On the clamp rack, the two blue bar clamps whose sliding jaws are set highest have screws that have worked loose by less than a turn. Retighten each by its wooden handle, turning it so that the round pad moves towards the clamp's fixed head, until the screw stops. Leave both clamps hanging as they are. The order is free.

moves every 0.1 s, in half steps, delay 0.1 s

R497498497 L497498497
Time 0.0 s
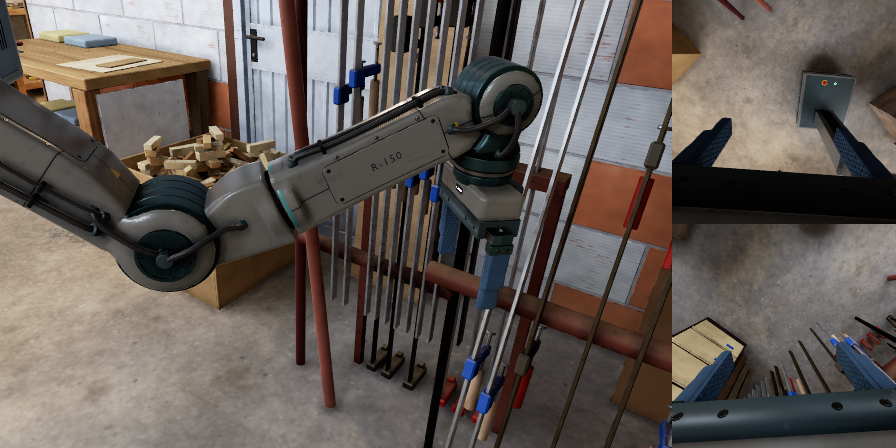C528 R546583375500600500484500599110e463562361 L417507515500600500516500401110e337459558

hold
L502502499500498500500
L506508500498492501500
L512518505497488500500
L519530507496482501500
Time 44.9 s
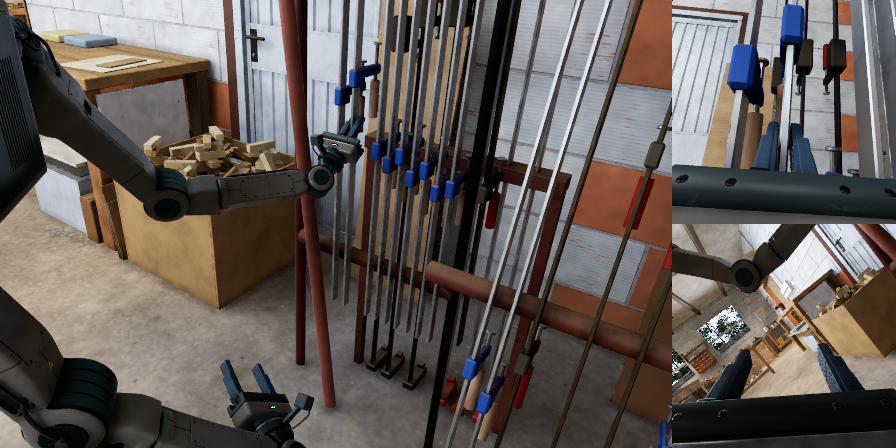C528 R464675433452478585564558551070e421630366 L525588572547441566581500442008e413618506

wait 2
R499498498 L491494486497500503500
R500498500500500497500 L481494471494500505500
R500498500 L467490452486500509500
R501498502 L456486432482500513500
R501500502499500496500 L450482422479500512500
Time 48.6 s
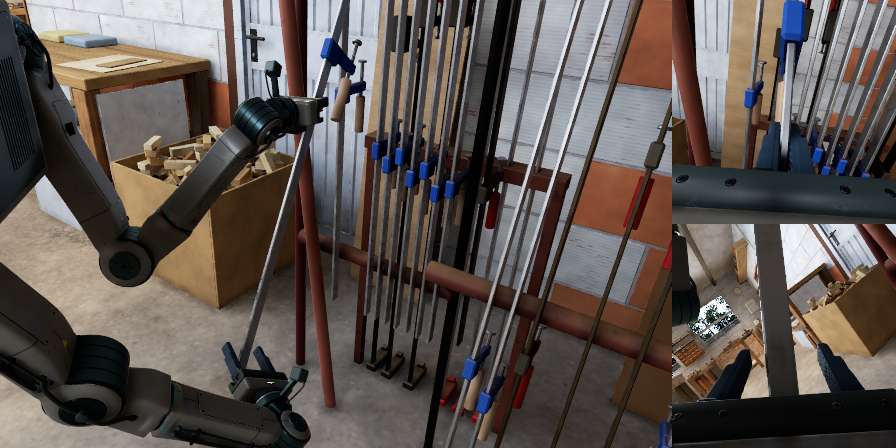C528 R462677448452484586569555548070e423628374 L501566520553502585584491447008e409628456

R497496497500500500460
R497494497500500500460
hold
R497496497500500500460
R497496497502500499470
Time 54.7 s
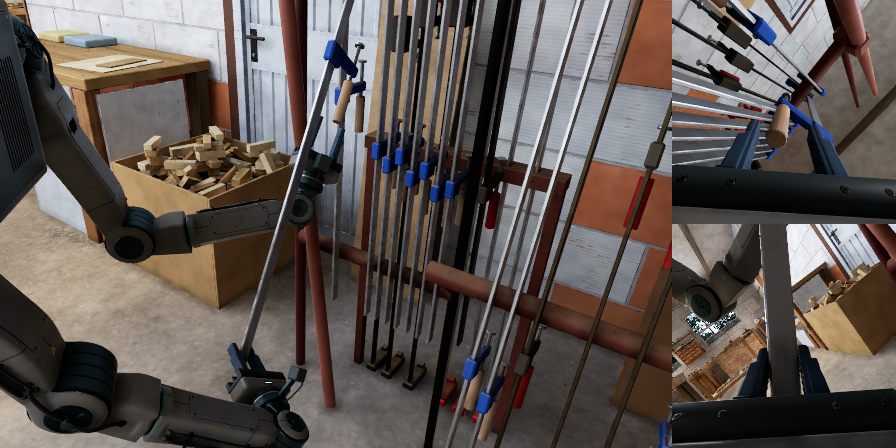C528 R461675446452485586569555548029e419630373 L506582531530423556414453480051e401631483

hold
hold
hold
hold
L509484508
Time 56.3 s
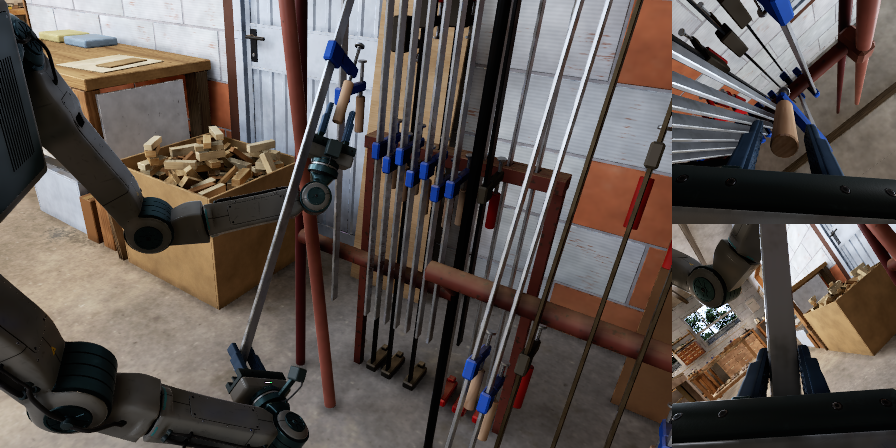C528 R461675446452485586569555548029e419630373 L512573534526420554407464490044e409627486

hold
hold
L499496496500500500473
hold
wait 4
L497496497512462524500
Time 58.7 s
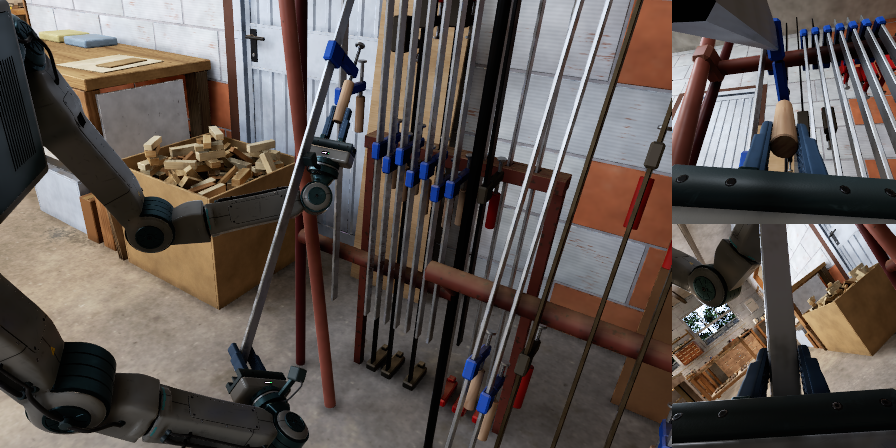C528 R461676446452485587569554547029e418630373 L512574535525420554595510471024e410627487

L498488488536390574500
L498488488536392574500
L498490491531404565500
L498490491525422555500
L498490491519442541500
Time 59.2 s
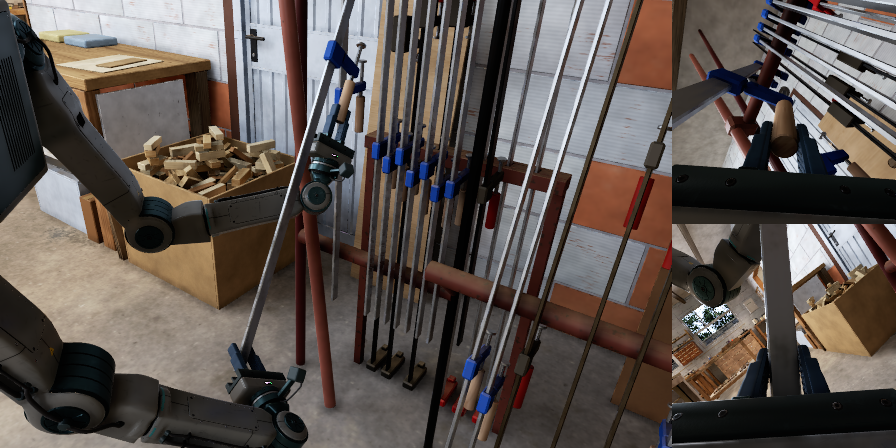C528 R461676446453485587570554547029e418630373 L512573535525420554567555550024e410627486

L501492492515456530500
L501492492512466524500
L501492492511470522500
L499492493510470521500
L500492494508472519500
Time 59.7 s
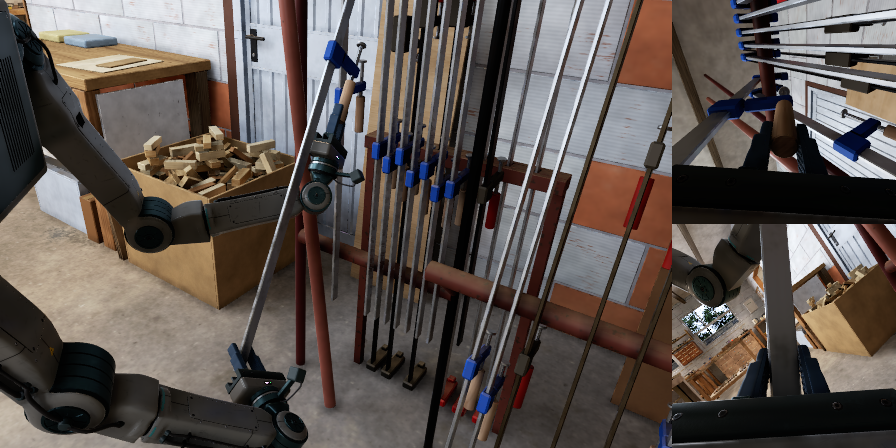C528 R461676446453485587570554547029e418630373 L512573534525420554531560574024e410627486

L500494494506480513500
R500498497500500500500 L499496496500504497500
hold
hold
R497496497
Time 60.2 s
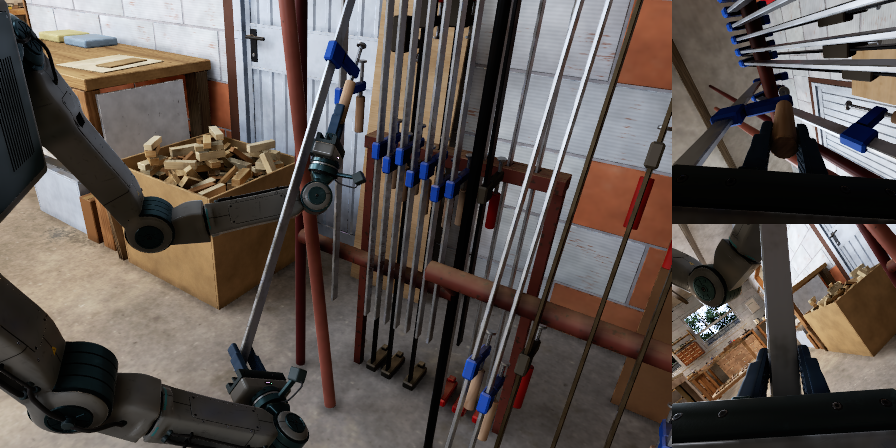C528 R461676446452484586569554548029e419630373 L512573534525420554522559578024e410627486

hold
L496494495501498502500
L498492494505488509500
L498492494507480515500
L498492494506482513500
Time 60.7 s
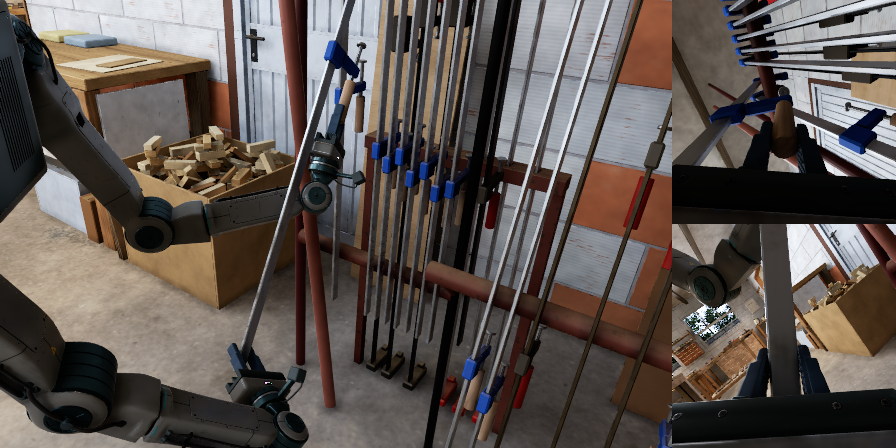C528 R461676446452484586569554548029e419630373 L512573534525420554521559578024e410627487

hold
hold
hold
L496494495500500500500
hold
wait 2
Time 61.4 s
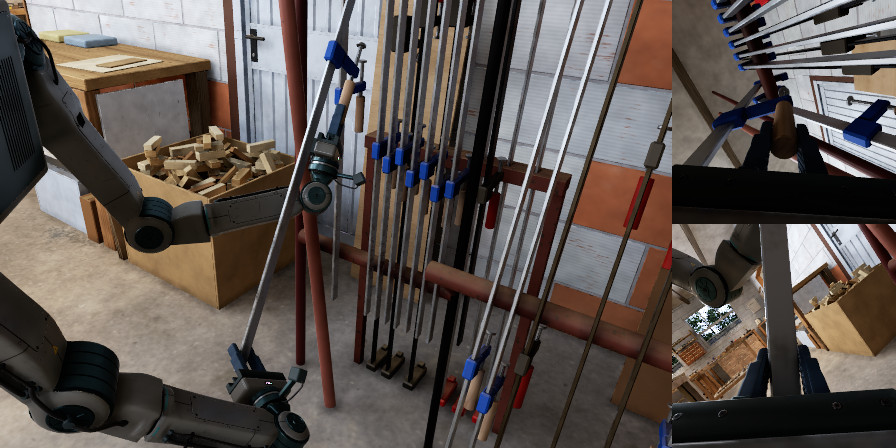C528 R461676446452484586568555549029e420630373 L512573534525420554513558580024e410627486

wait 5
L496494495500500500526
hold
hold
R497496497499502498500
L497496497
hold
hold
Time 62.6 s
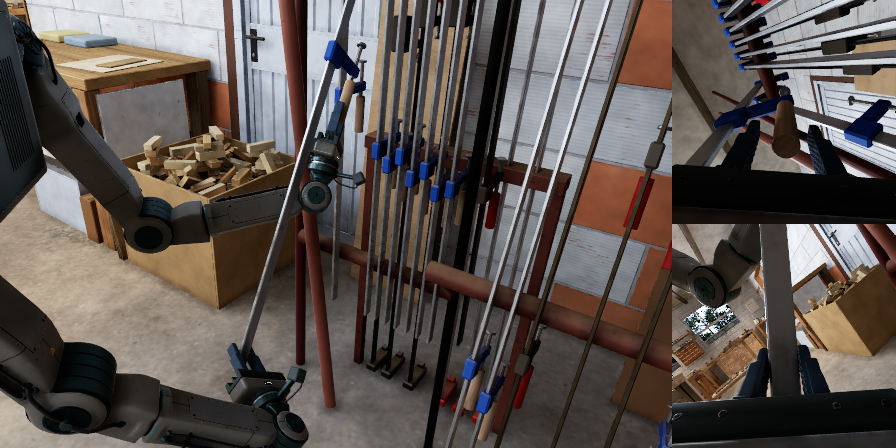C528 R461675446452485587569554548029e419630373 L512573534525420554513558580050e409627486

hold
hold
hold
L495498494
L493510485501498502500
L488522479
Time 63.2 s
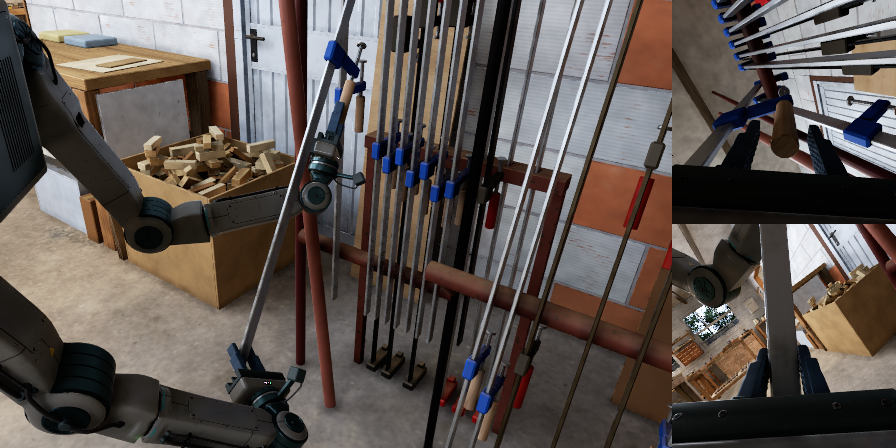C528 R461676446452485587569554548029e418630373 L512573534525420554513558580050e409627486

L478530480497504500500
L466530487493514495500
L454522502485524489500
L446508517481534484500
R499498498 L437494527475546477500
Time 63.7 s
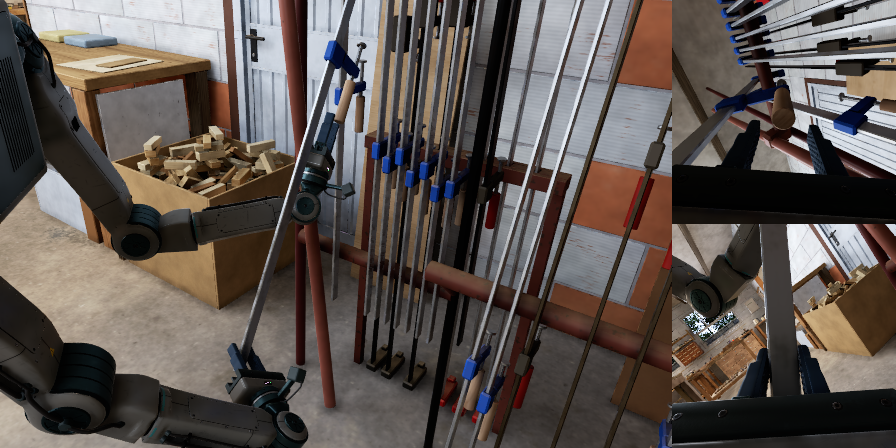C528 R461676446452485587569554548029e418630373 L506579532528422556521562576050e403630484

L431484527470554473500
L430476520467560470500
R499498498 L431470508466560469500
L435464495463560469500
R500498500 L440460482459556467500
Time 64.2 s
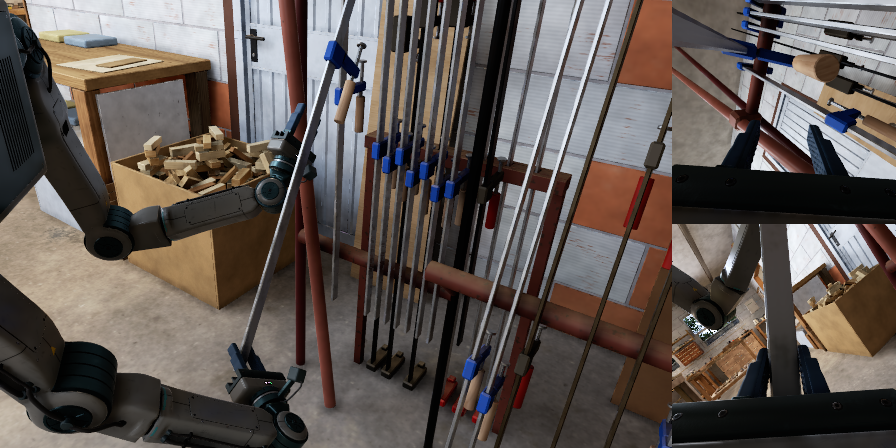C528 R461676446452485587569554548029e419630373 L492576537536429560559567544050e386634490

R500500500 L444458471455550465500
R501500502 L449458462448542463497
R500500503 L460460453442532465497
R501502504 L470462446436526468500
R501502504 L484462440436528473500
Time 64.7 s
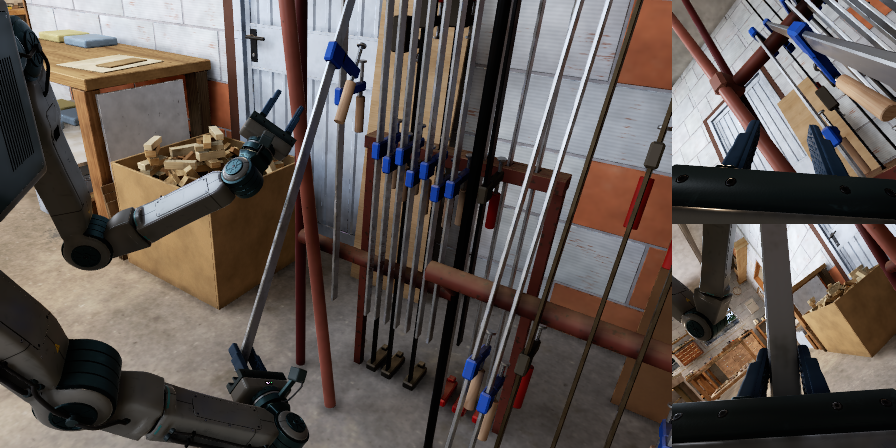C528 R461676447452484587569554548029e421629374 L482568531541444572583556496049e377637484

R501502504 L493460443438536474500
R500500503 L501462452443540473500
L507464462444542468500
R498498501 L514468470445542466500
L521474472443542467500
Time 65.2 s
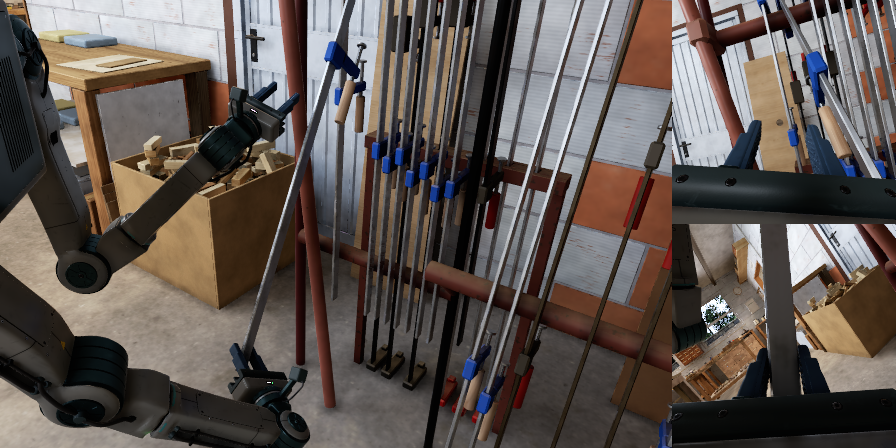C528 R462677448452484586569554548029e423628374 L482561520553469579585527454047e385637463

L528476471443540467500
L534480466444540471500
L543482461444540474500
L547488463448534481500
L547502478461516491500
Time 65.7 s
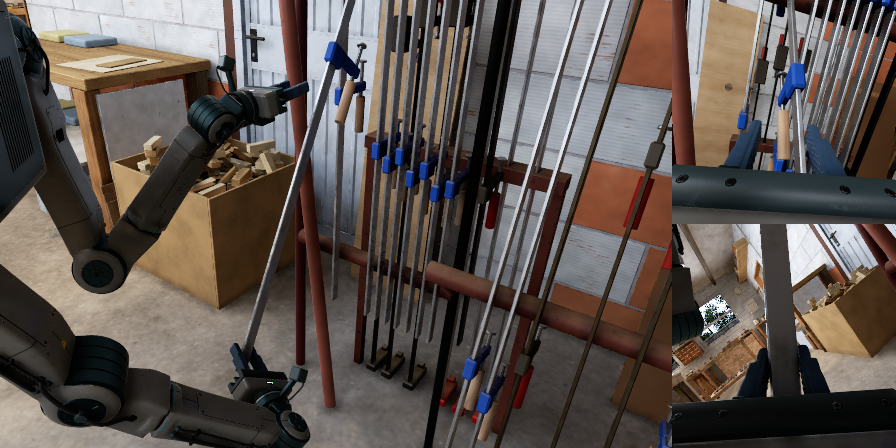C528 R462677448452484586569554548029e423628374 L489557514570487570568484429047e394634459

L543514498477498504500
L536524514492484512500
L528526524501478517500
L522528529508472519500
L519526529510470521500
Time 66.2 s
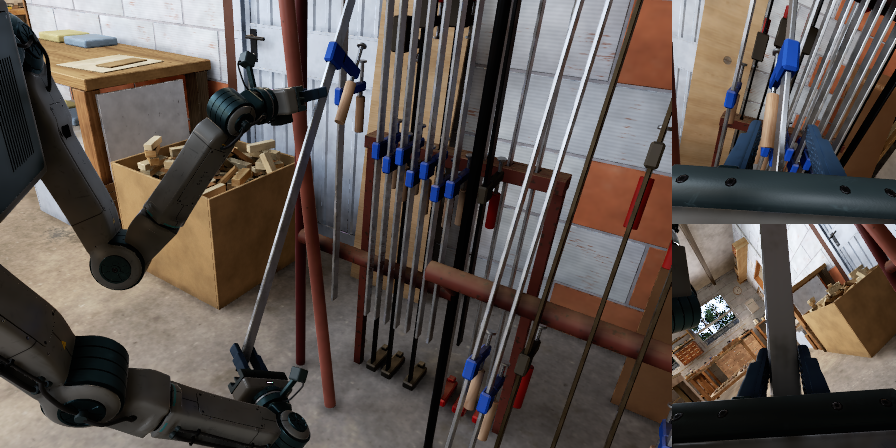C528 R462677448452484586569554548029e423628374 L498561515567499574572478435047e404631457

L515520521511472519500
L510512515510478515460
L504506507508486509460
L500500503503494503460
hold
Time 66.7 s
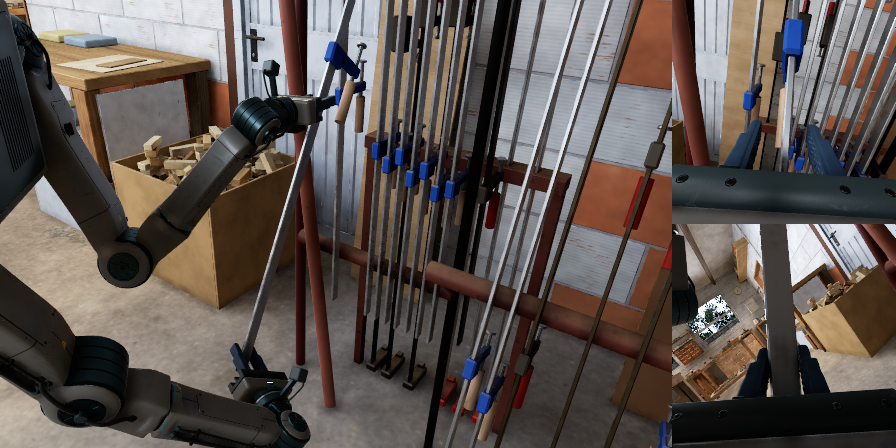C528 R462677448452484586569554548029e423628374 L501565519554500584584491447047e409628456

hold
L497496500500500500472
hold
hold
hold
hold
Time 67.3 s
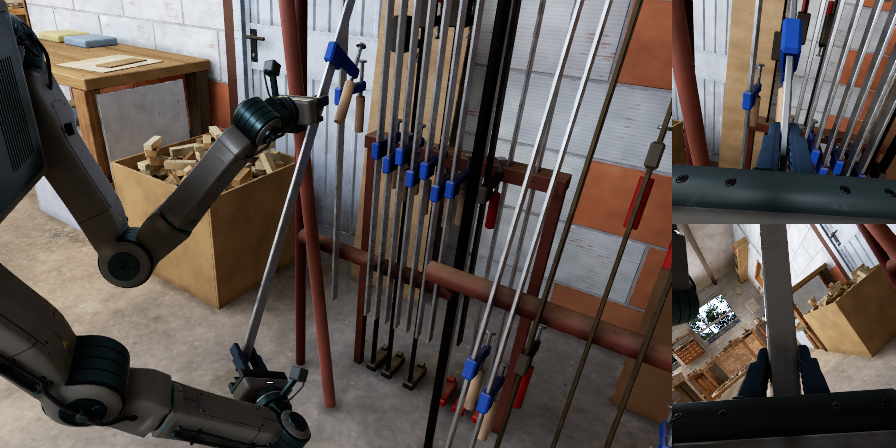C528 R462677448452484586569554549029e423628375 L501565519554500584584491446008e409628456

R497496500500500500500
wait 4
R499496498500500500540
R499496498500500500540
R499496498500500500540
R499496498499500498540
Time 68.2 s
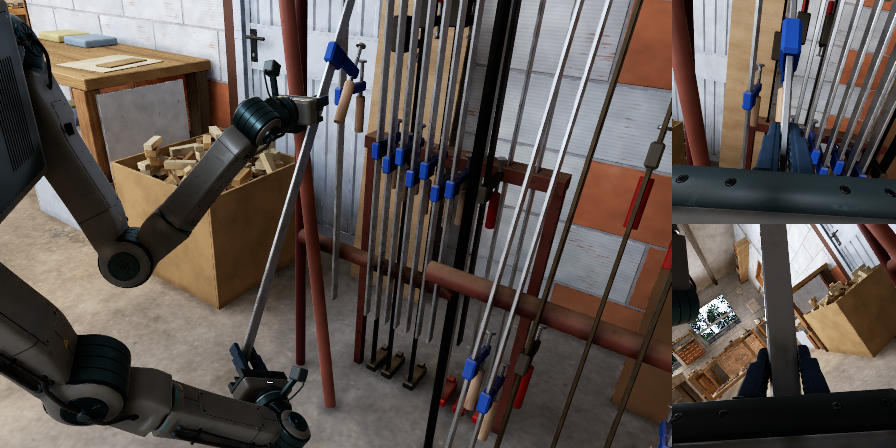C528 R461677448452484586569554549029e424627375 L501565519554500584584491446008e409628456

R499496498499500498540
R497496497500500500527
hold
R496496495 L494490492
R502498487500502500500
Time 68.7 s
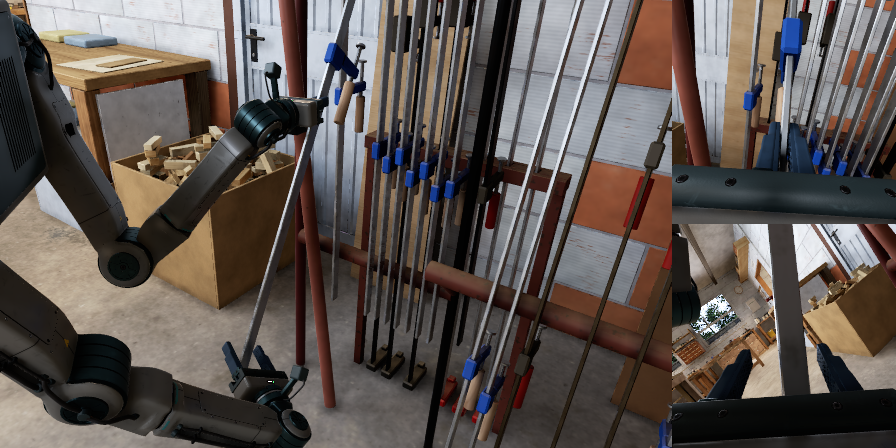C528 R462677448451484586569554549069e424627375 L501566520554499584584492446008e409629457

R514504470
R526506450499502498500
R532508439
R528506443 L496496498499498498500
R517502465 L498504510503500497500
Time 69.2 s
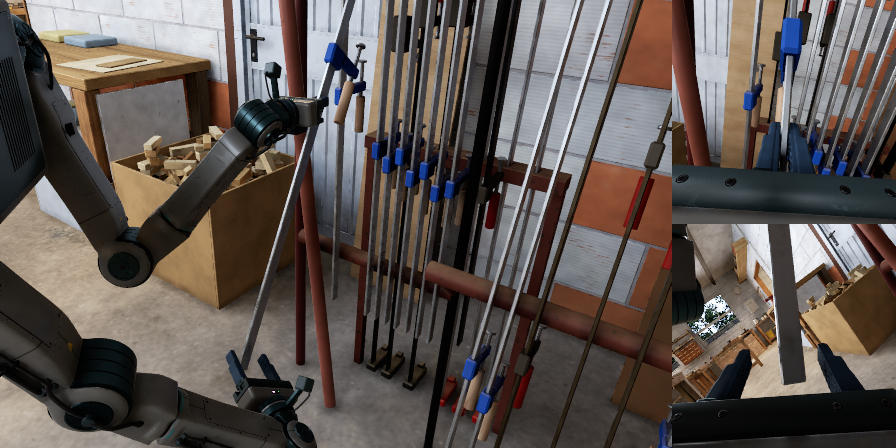C528 R465679442452485587569554548071e428627371 L501566520554500584584492446008e409629457

R506498482 L500518528510500494500
R499496496500500500500 L504532549516502491500
L509540563521502490500
L514542569522502489500
L519540573524502488500
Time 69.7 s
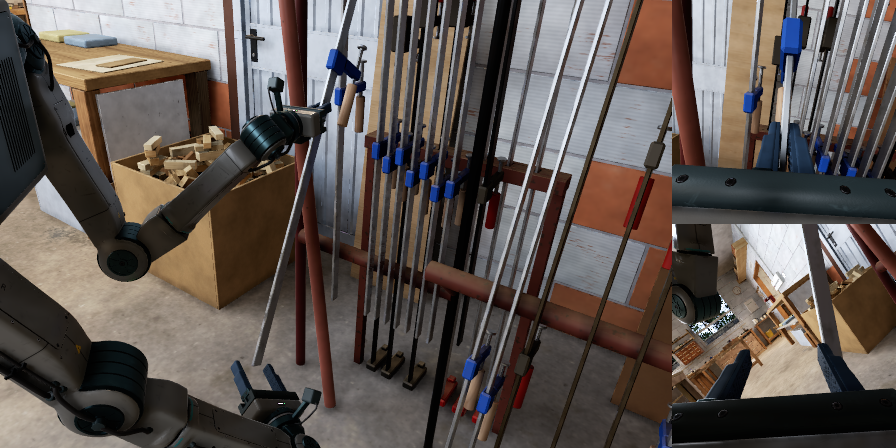C528 R468680438452485587569554548071e431625369 L503572527554490583583494445008e402632468

L522536573524502488500
L524532574524502488500
L526528575522502489500
L531526576521502488500
L535522575521500488500
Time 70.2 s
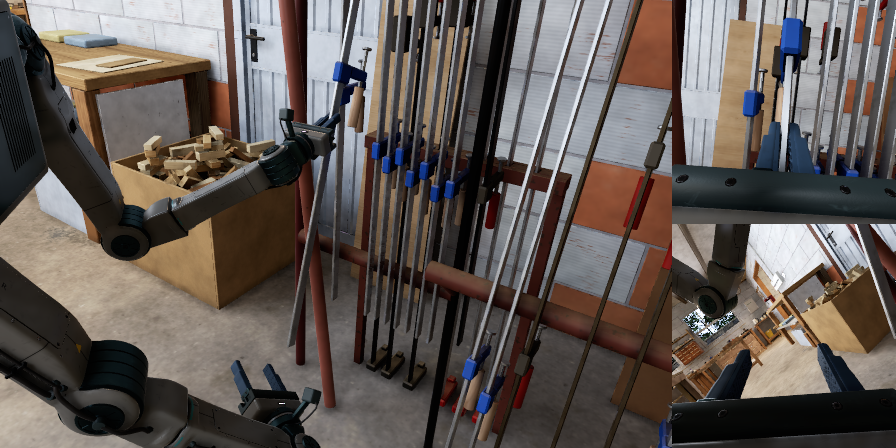C528 R468680438453485587569554547071e432625369 L509581544554470578582497442008e396632489

L539518577522500486500
L542514577522500486500
L545512578521500485500
L545508578520500486500
L542504569518500487500
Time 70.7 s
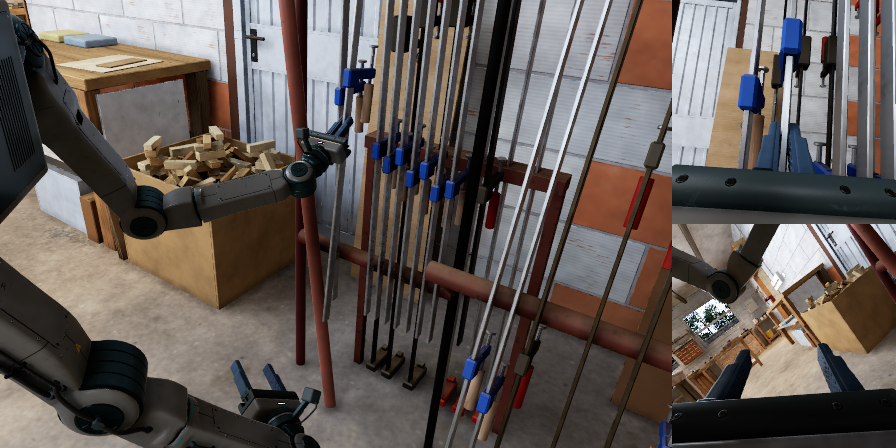C528 R468680438452485587569554547071e432625369 L518587561551451571581500441008e403625501

L533500551512500490500
L521496532506500495520
hold
hold
hold
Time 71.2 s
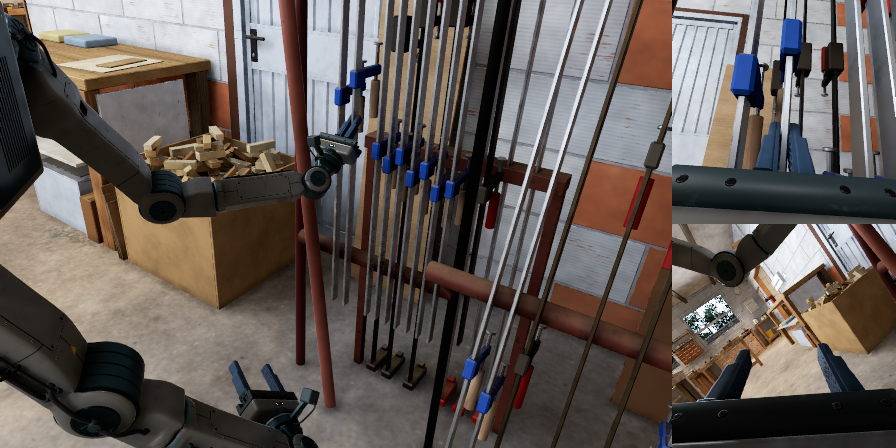C528 R467679437452485587569554548071e432625369 L523588569547441565581500441008e412619505

hold
hold
hold
hold
L495494494
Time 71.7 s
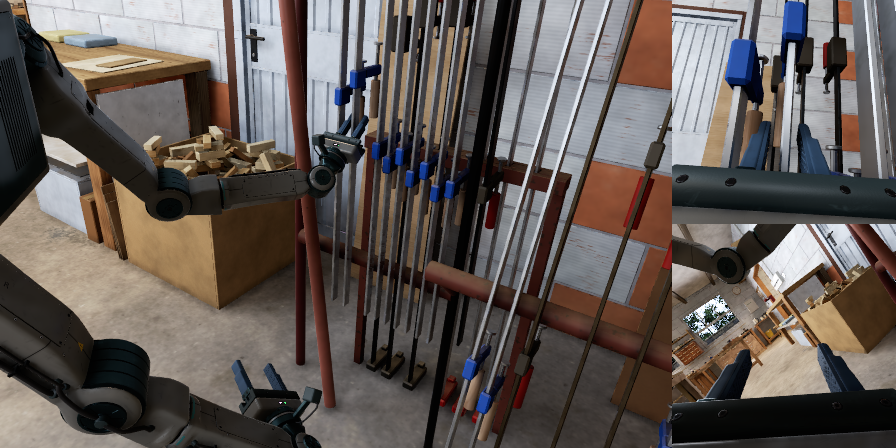C528 R468680438452485587569554548071e432625369 L526588572547441566581500442028e413618507

L497498497
L500500500
hold
L497496497
L494494490
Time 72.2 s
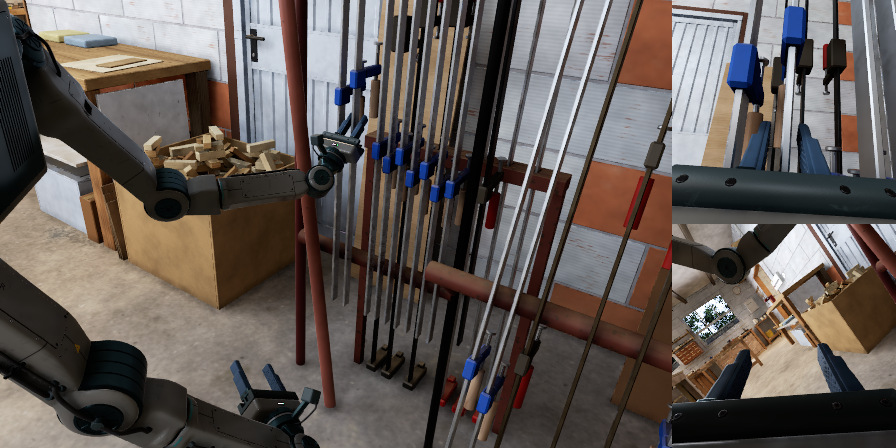C528 R468679438452485587569554548071e432625369 L525588572547441566581500441028e413618506

L487496482
L482498473
L477498464
L474496459
L472496458
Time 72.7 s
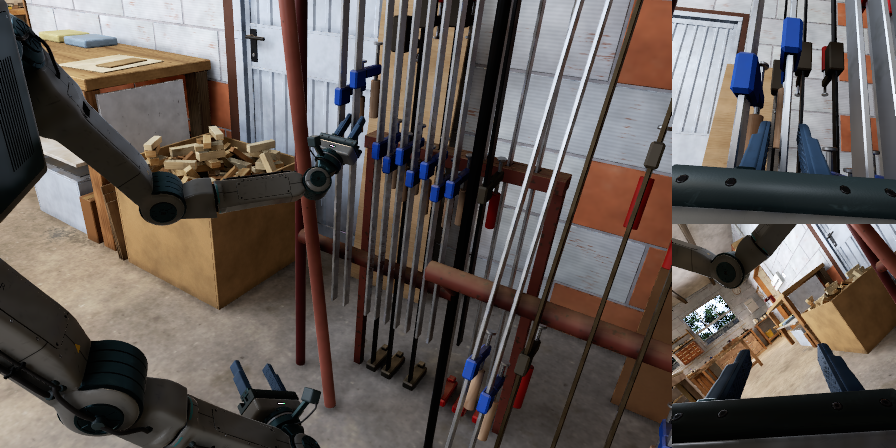C528 R468679438452485587569554548071e432625369 L523588568547441566581500441028e410620505

L471496459
L469496458502500499515
L462496449502504499500
L453494438500510500532
L445494429500518500500
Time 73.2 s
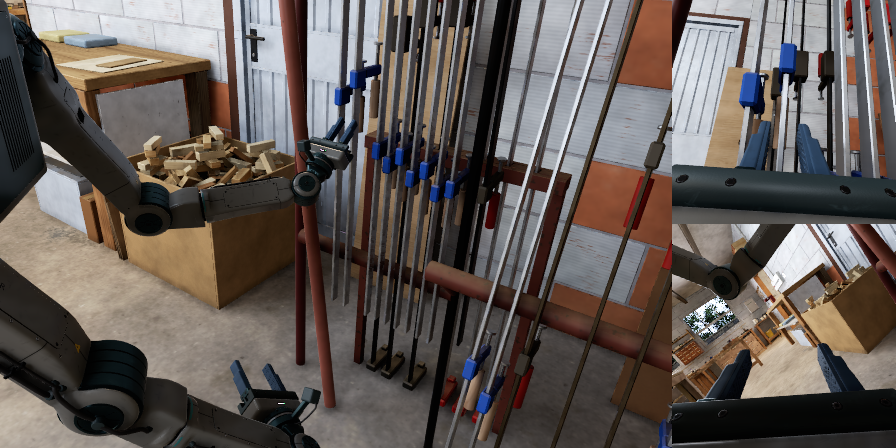C528 R468679438452485587569554548071e432625369 L517588559547441565581500441028e403625501

L441494424499526498500
L449494433502528499500
L462496449502524499500
L477496470
hold
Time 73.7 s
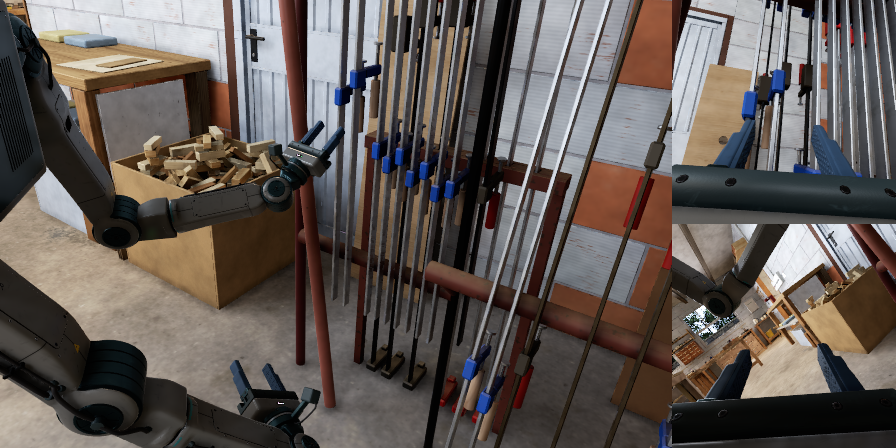C528 R468679438452485587569554548071e432625369 L506588546557441557570499429060e387632498

L495496494500502500500
L497496497
hold
hold
hold
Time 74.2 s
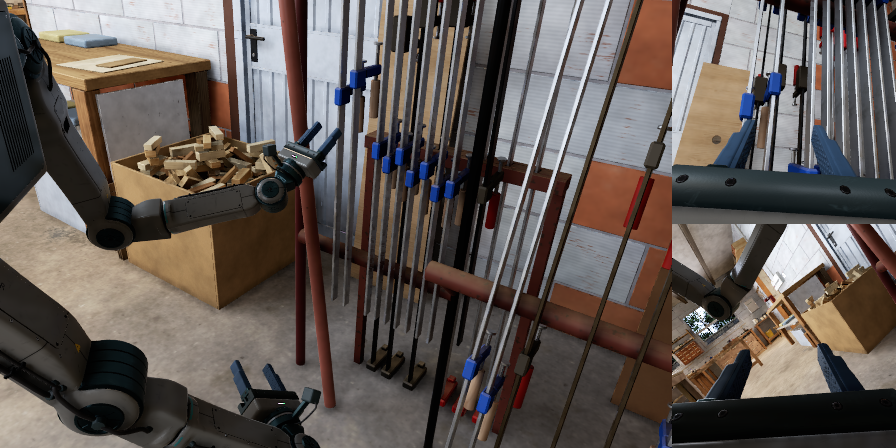C528 R468679438452485587569554548071e432625369 L505588544559441555568499427060e384632498

hold
hold
hold
hold
hold
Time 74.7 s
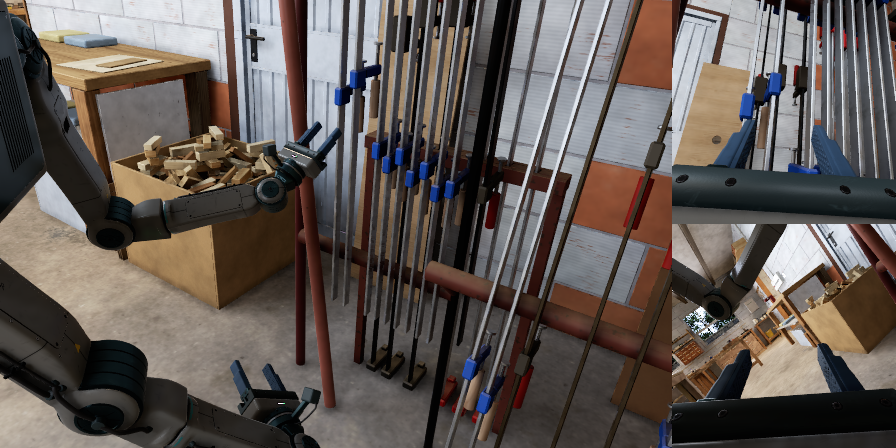C528 R468679438452485587569554548071e432625369 L505588544559441555568499427060e384632498

hold
hold
hold
hold
hold
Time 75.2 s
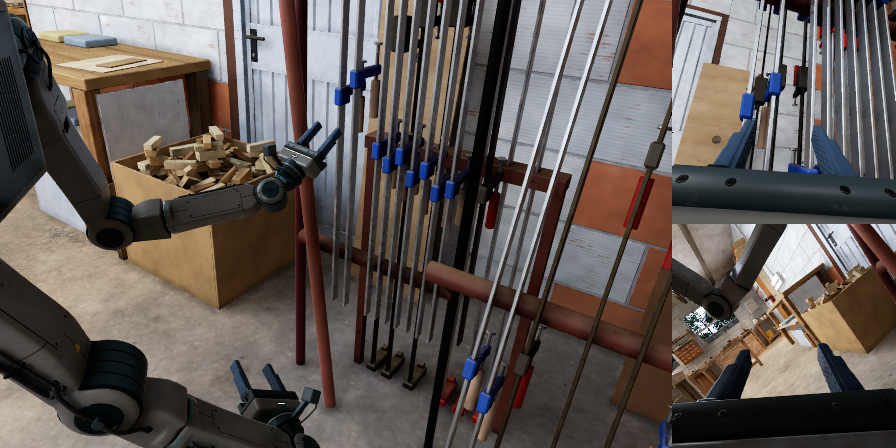C528 R468679438452485587569554548071e432625369 L505588544559441555568499427060e384632498

hold
hold
hold
hold
hold
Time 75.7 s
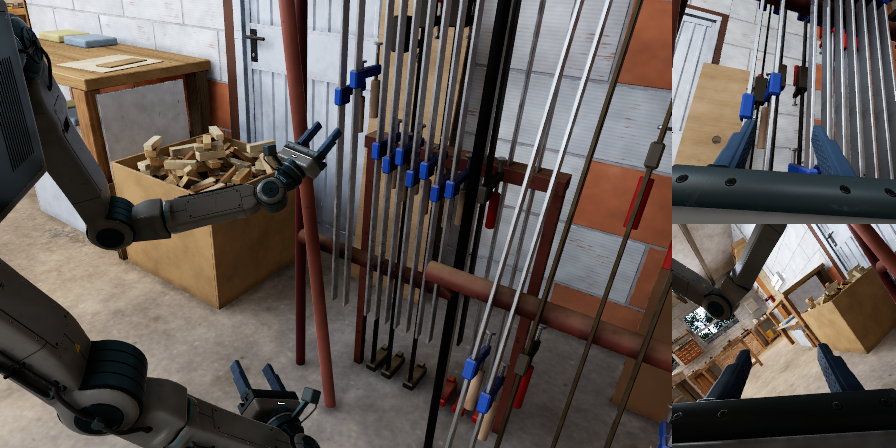C528 R468679438452485587569554548071e432625369 L505588544559441555568499427060e384632498

done
